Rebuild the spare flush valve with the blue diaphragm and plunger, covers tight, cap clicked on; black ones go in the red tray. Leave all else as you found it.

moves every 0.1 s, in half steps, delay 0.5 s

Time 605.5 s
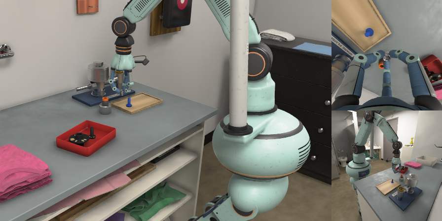C523 R466628599499600499476499403014t500486647i513507646m486508646e527506581

hold
hold
R500500500
hold
hold
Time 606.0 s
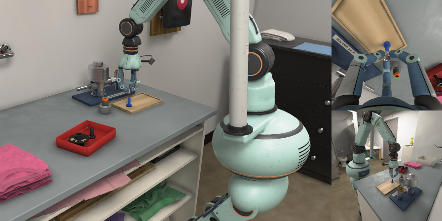C523 R470633610500600500476500403014t500486647i513507646m486508646e525509585

hold
R500510500
R500522500
R500530500
R500530500
R500532500
R500530500
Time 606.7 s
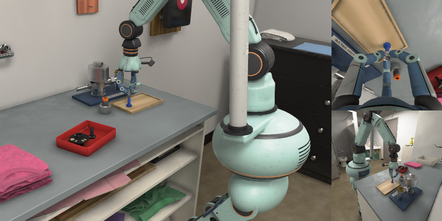C523 R470634610500600500476500403014t500486647i513507646m486508646e525509585

R500526500
R500518500t500507497i492495496m508496496
R502510501t500502499i497498499m503499499
Rt500499500i501501500m499500500
Rt500497500i503502500m497501500
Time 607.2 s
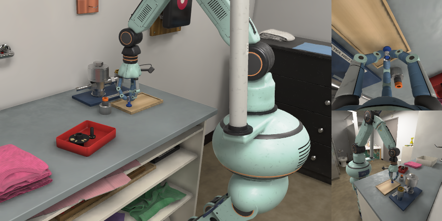C523 R470642610500600500476500403014t500486647i513507646m486508646e521514587

Rt500495500i504502500m496502500
Rt500494500i504502500m495502500
Rt500496500m498501500
hold
hold
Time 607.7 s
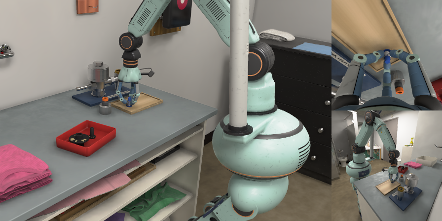C523 R470645610500600500476500403018t500484647i515509647m485509646e520515588

hold
R499494497
R499488497
R499486497
R499486497
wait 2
